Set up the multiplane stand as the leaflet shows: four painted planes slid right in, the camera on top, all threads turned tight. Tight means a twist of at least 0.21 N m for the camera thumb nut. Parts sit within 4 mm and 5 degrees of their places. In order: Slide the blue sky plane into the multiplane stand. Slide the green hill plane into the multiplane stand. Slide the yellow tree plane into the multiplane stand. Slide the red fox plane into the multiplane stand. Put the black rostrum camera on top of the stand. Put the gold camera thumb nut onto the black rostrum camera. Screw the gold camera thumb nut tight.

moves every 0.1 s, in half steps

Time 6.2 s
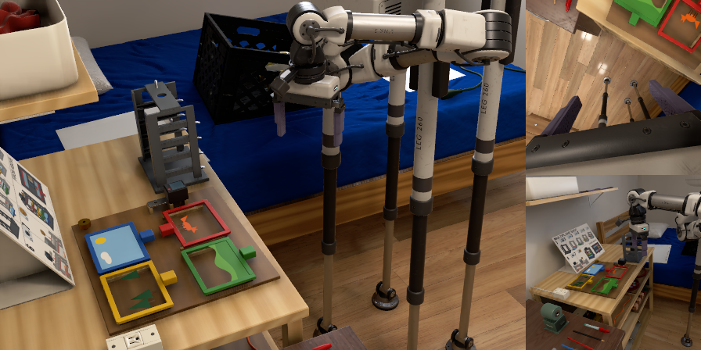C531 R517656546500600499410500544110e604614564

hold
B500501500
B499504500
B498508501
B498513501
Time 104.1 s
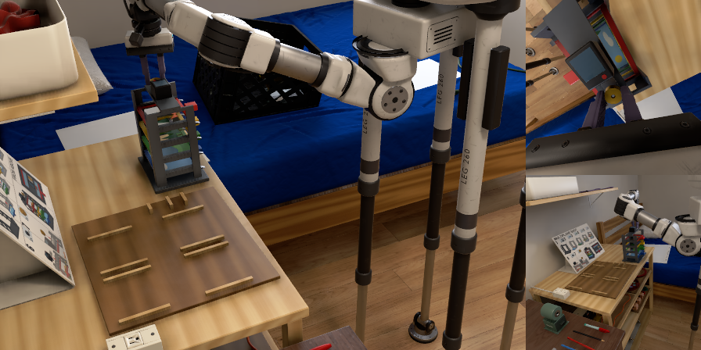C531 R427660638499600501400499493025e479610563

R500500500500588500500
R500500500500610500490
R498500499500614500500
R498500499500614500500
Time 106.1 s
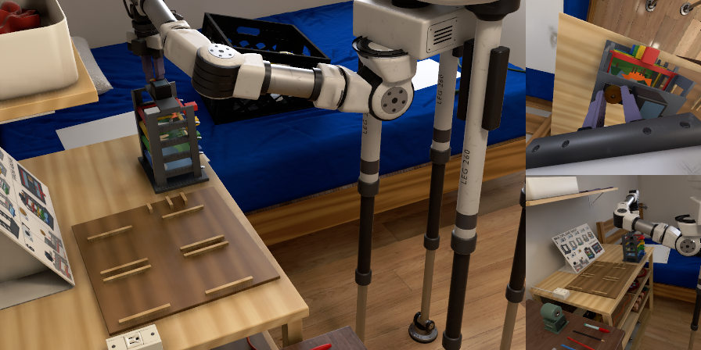C531 R427661638499600500578501437025e473625563

R499500502500558500500
R499500502500558500500e504484499
R499500502500554500500
R499500502500536500500e504486499
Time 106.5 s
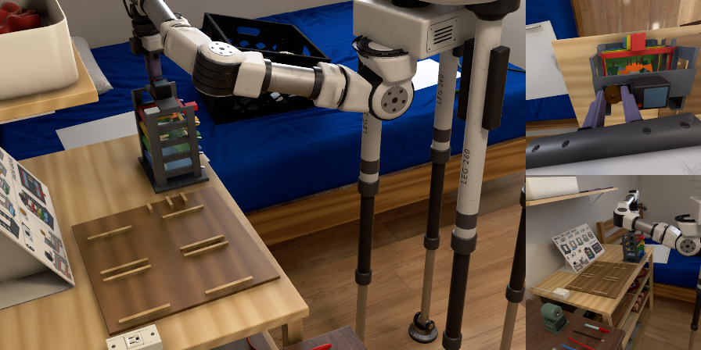C531 R427661638499600500547501412025e474624562

hold
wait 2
R499500502500502500510
R499500502500502500506
hold
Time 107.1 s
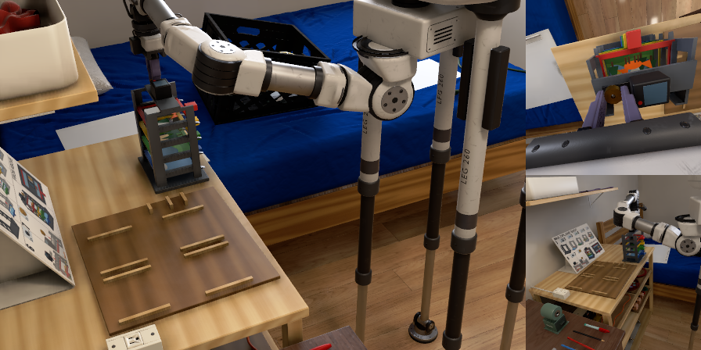C531 R427661638499600500541501409025e474623562

hold
hold
hold
R501490498
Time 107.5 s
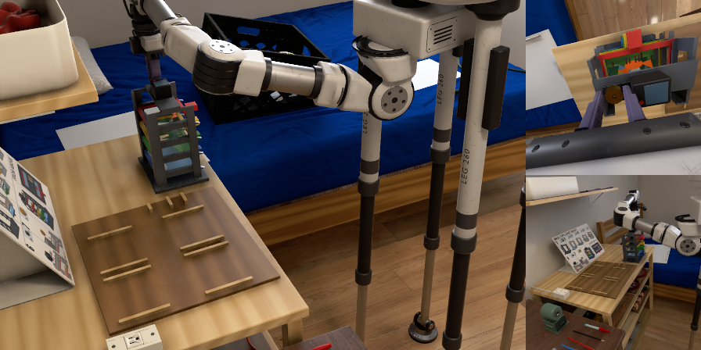C531 R427661638499600500541501409031e474623563

R501474498
R504456499501500502519
R511446497502500507500
R524448488507498514500
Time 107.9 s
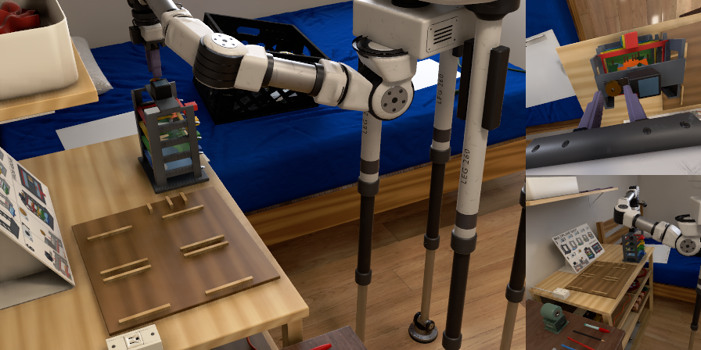C531 R428653638496600501541503409040e475619562

R540458480510498523500
R552468474513500530500
R556472477514500533500
R548476482511500528500
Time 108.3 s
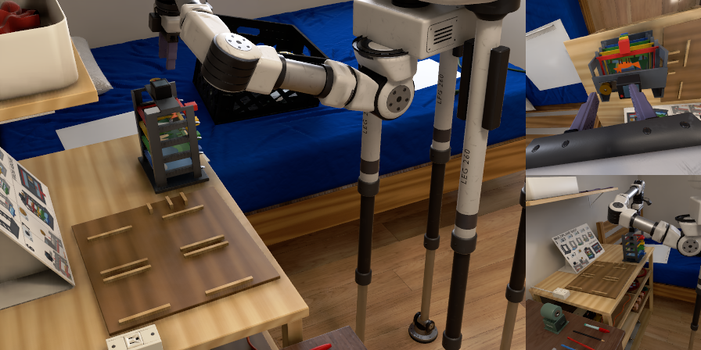C531 R438645633477597510539519410050e483615546

R535482486510500519500
R519488490506500510500
R507496496
hold
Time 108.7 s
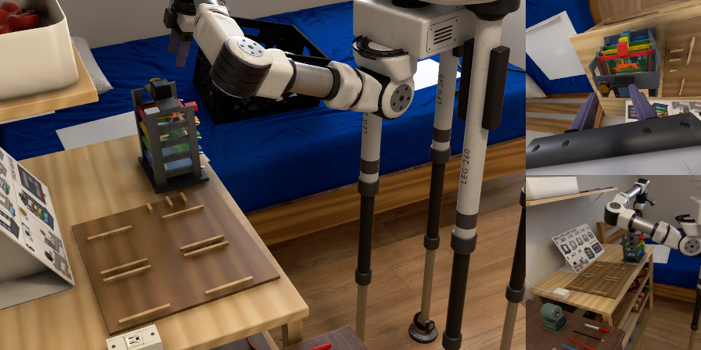C531 R443643631467593514537526411050e487614539

R500502500500500500500
R500500500
R500500500
hold
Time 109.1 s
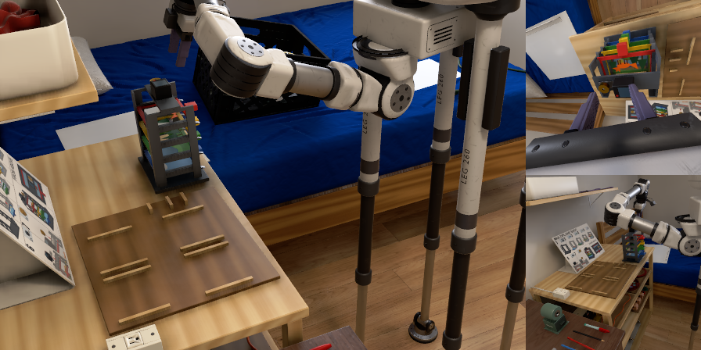C531 R443643631467593514537526411050e487614539

hold
hold
hold
hold
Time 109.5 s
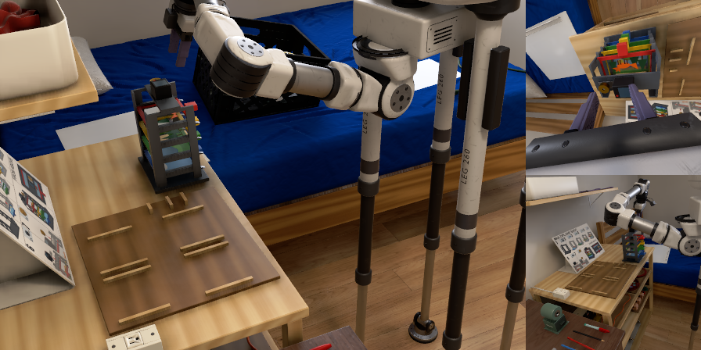C531 R443643631467593514537526411050e487614539

hold
hold
hold
hold
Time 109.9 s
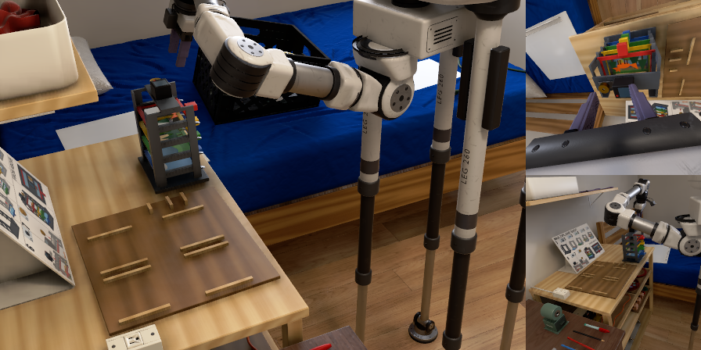C531 R443643631467593514537526411050e487614539

done
